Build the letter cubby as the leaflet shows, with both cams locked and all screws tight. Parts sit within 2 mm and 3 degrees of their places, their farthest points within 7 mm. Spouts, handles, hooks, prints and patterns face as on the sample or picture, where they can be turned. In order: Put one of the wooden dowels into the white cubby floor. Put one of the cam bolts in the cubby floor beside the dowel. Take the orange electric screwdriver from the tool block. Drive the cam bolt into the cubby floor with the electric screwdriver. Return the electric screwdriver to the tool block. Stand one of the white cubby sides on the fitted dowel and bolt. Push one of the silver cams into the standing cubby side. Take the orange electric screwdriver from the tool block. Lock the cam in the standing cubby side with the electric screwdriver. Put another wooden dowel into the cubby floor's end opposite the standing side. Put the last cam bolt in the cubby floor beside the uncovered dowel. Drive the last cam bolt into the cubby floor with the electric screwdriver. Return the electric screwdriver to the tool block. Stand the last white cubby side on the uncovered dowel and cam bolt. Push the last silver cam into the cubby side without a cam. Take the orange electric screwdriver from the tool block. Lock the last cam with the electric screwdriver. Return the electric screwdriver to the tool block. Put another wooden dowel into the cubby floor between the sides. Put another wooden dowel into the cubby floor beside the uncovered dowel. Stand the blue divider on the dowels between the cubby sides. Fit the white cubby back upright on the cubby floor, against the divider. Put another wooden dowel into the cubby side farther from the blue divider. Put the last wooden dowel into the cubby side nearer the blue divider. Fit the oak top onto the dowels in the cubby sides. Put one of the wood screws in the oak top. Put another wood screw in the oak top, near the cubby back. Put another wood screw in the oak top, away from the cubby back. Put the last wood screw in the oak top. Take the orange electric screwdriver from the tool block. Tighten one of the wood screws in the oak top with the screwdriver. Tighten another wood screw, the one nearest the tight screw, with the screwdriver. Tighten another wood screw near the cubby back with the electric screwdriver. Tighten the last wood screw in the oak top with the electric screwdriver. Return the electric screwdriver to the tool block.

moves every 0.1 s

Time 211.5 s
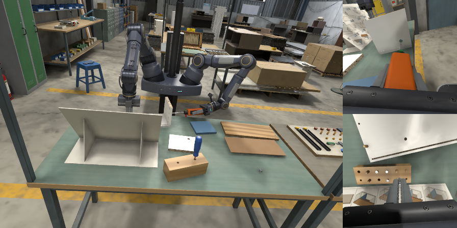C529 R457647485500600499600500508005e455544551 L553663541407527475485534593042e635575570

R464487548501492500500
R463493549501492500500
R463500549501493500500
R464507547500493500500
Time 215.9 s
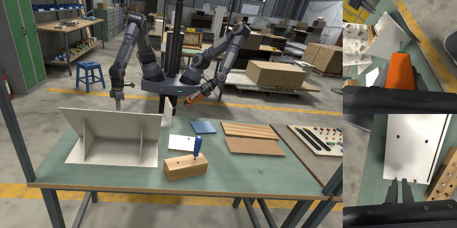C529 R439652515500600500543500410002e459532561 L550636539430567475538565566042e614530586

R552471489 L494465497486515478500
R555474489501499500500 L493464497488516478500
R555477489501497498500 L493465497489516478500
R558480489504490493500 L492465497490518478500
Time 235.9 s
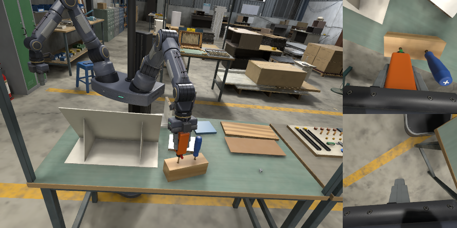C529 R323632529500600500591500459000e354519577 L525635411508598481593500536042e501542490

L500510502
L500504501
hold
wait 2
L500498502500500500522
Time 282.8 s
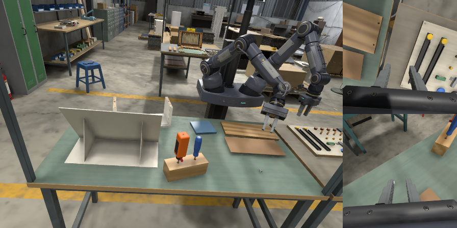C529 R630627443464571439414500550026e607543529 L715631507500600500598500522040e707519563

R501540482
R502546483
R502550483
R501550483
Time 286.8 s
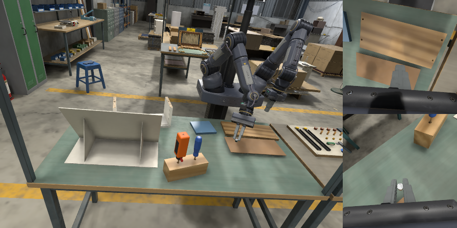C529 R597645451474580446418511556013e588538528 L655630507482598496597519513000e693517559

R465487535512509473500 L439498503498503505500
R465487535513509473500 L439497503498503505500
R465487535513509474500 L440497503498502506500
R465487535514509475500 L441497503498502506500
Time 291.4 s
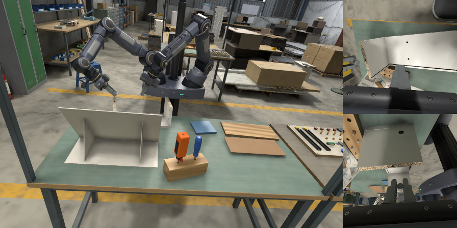C529 R432628514569571515479500598013e410547571 L469628520459591491591541499000e548527559

R501499501 B496464500
B497471500
B498480500
B499489500
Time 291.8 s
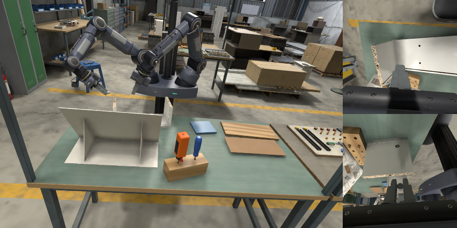C529 R421628515569571515479500598013e397547572 L457628521459591491591541499000e535527560

hold
hold
hold
hold
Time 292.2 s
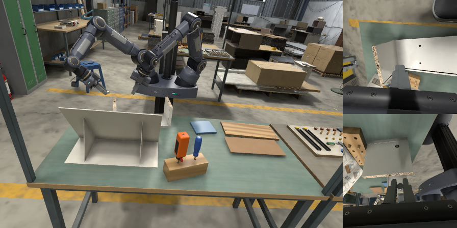C529 R421628515569571515479500598013e396547572 L457628521459591491591541499000e534527560

hold
hold
hold
R502516501 L502512501
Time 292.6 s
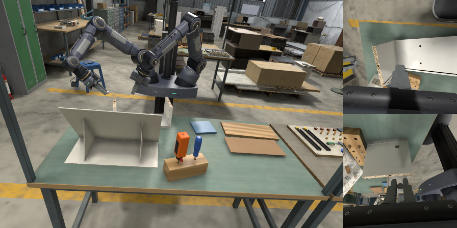C529 R421629515569571515479500598013e396547572 L457628521459591491591541499000e534527560

R503534501 L502527500
R503548500 L502539500
R503553500 L502546500
R504550501 L503550500
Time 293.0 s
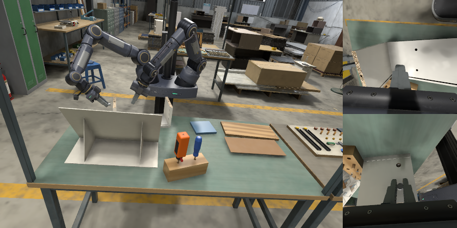C529 R422651515570570515479499598013e392558567 L458647520459591491591541500000e529534553

R503537501499500501500 L503547500
R502519501 L503539501
R501505501 L502529501
R501499501 L502515501
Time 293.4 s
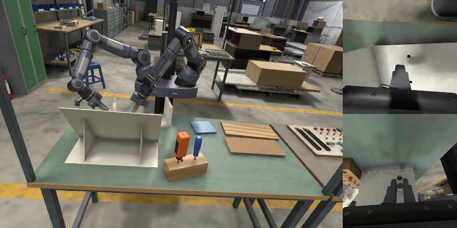C529 R423658515569571515479500598013e390564564 L458662520459591491591541499000e524545546

hold
hold
hold
R502505501 L500507500
R503511501 L500515500500499501500
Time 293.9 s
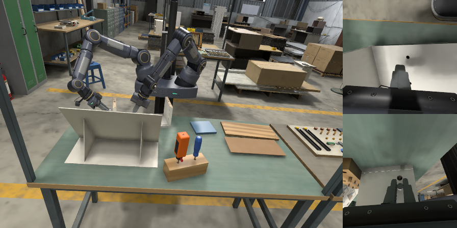C529 R423659515569571515479500598013e390565564 L458664520459591491591541499000e523546545

R503514500 L500516500
R503512501 L501512500
R504509502 L501510501
R505506502 L501510501
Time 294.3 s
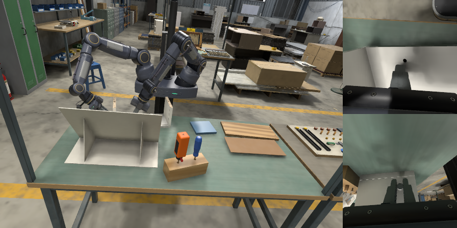C529 R424665515569571515479500598013e390569562 L458669520458590490591542500000e522550543

R505503501 L501511501
R505501501
R505500501
R505499501
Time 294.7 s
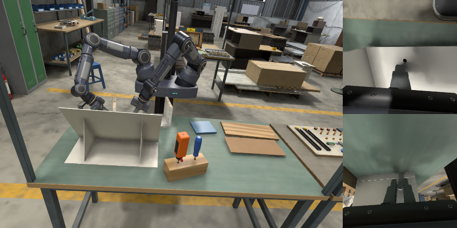C529 R426666515569571515479500598013e390569562 L458669520458590491590543500000e523551542

R506498501
R506499501
hold
hold
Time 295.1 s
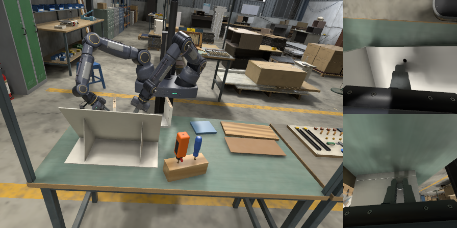C529 R428666515569571515479500598013e390569562 L458669520458590491591543500000e523551542

hold
R502498501
R503498501500500500510
R503499501500500500509
hold
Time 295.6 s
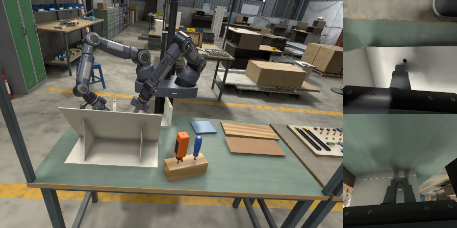C529 R428666515569571514479500598020e390568562 L458669520458590491591542500000e523551542

hold
R500499501
R497499500
R493499498
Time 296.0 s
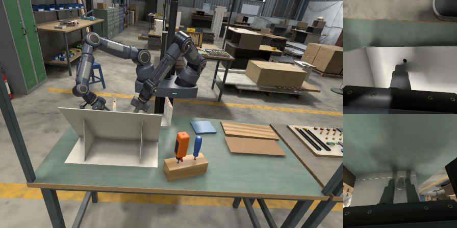C529 R427666515569571515479500598023e390568562 L458669520458590491591543500000e523551542

R495499494
R501499491
R505500493
R506500497
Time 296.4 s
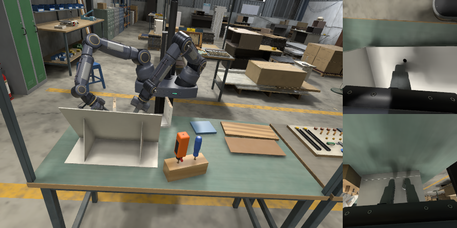C529 R427666512569571515479500598022e390570560 L458669520458590491591543500000e523551542

R507499500
R507499501
R506499501
hold
hold
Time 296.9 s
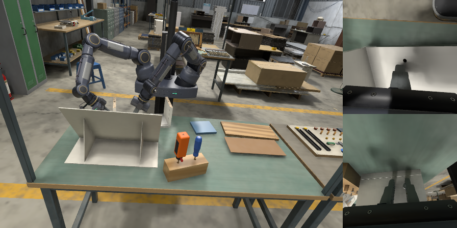C529 R429666512568571514479500598022e391569560 L458669520458590491591542500000e523551542

R495496499 L501505501
R486492498501501500540 L501498501
R483483497503505504540 L501487501
R488471497505510507540 L502474502
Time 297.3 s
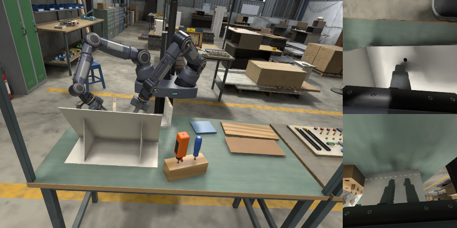C529 R424662511568572514482497598022e391567561 L458667520458590491591542500000e523549544

R491459495507515511540 L511464502500500498500
R493451493509520514539 L521459500501500496500
R497449490510522515500 L532459499501500496500
R500448485509523514500 L542461499501500495500
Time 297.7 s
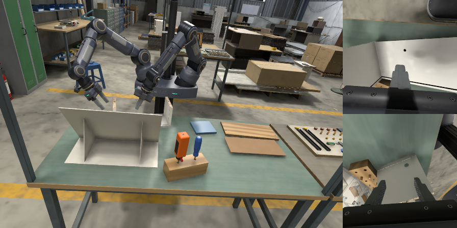C529 R421643507555583506511485598065e400547566 L466650520462592492592538501000e531536551

R505449481507524513500 L550465499501500495500
R509453479506524513500 L552470499501500495500
R514456474505525512500 L554473499501500495500
R518459469504526512500 L555475499501500495500
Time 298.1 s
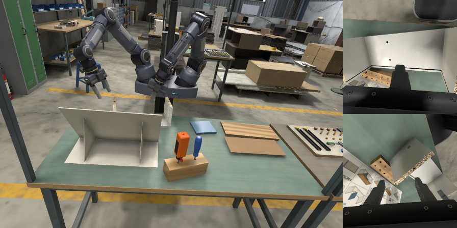C529 R424621497538592497549482585065e412532569 L488636520469595493595531501000e548524559

R522466466503526511500 L556479499501500495500
R526471463501527510500 L557481498501501494500
R529477460499528510500 L560482498501500494500
R530482460499526509500 L559484499501500495500
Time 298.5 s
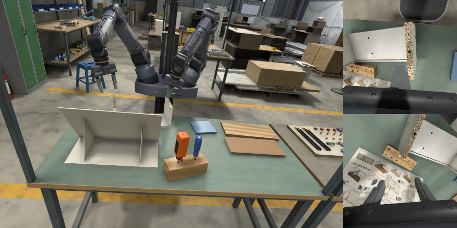C529 R435609481520597487581492558065e424528564 L513628519476597495597524502000e563518568

R526489465498522507500 L559487499501500495500
R520494471498518506500 L561489498501500494500
R510497484498511503500 L560491498501500494500
R504499496 L560493499501500495500
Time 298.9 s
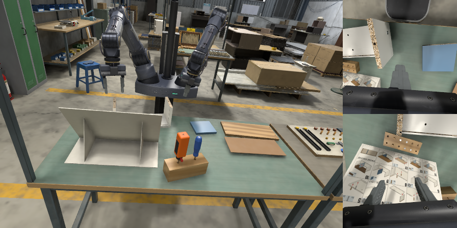C529 R444605469507598481593500536065e433529556 L538623519483599496599517502000e575515576

L561496500501500495500
L560499499501500494500
L561503498501500494500
L560507498501500495500
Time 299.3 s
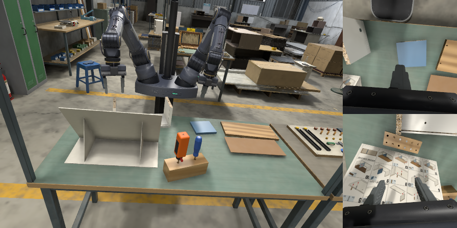C529 R444606469507598481594500535065e432529556 L565622519491600498600509502000e582516581

L559513498501500495500
L556517499501500494500
L545518499501500495500
L534517500501500496500
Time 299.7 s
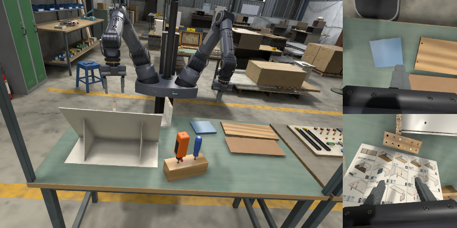C529 R444606469507598481594500535065e432529556 L588629518498600500600502502000e585518577

L518510500
hold
hold
hold
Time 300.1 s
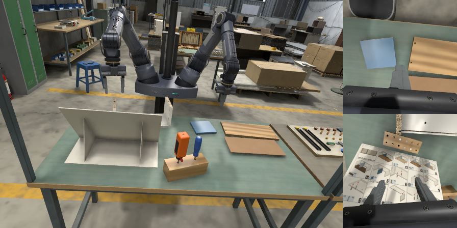C529 R444606469507598481594500535065e432529556 L593632518500600501600500502000e586519575

hold
L500500501
R499499501 L499500501
hold
R499500501 L499500501
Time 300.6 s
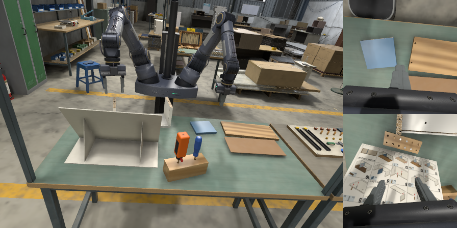C529 R444606469507598481594500535065e432529556 L592632518500600500600500502000e586519574

hold
hold
hold
B501503500
B502510500
